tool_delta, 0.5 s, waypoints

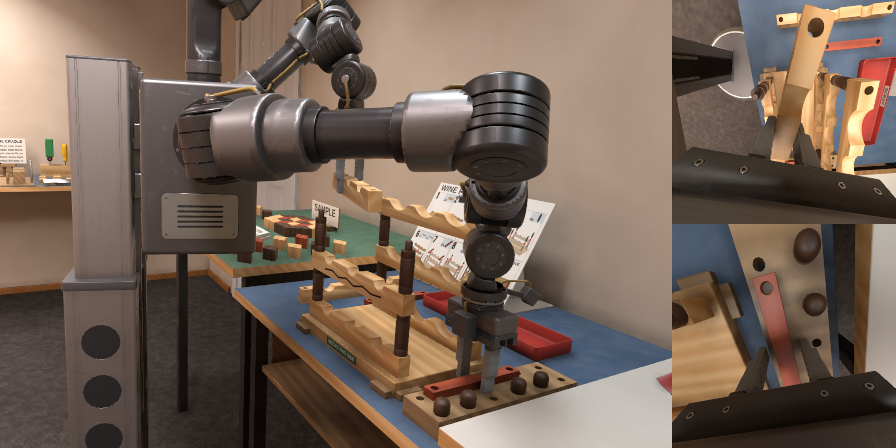R 243 395 819, 0 100 0, 49 0 -87, 44. L 32 134 1101, 0 100 0, 98 0 19, 24. Base. Camera 439, 1 19 98, 100 -5 0

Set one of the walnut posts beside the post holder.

R499496401 L638529513500500563476
